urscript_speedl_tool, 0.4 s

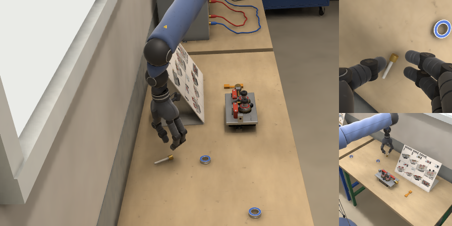R -85 1042 1511, 9 100 2, 70 -5 -71, 29, tips 0 -27 177, 15 25 178, -15 25 179. Base. Camera 1124, -4 52 85, 100 8 0

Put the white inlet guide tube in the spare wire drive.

speedl(in_tool([-0.007, -0.003, 0.075, 0.02, -0.02, 0.00]), a=5)
rq_move(206)
set_thumb([0.000, 0.000, 0.000])
set_index([0.000, 0.000, 0.000])
set_middle([0.000, 0.000, 0.000])
set_base([0.000, 0.000, 0.000])
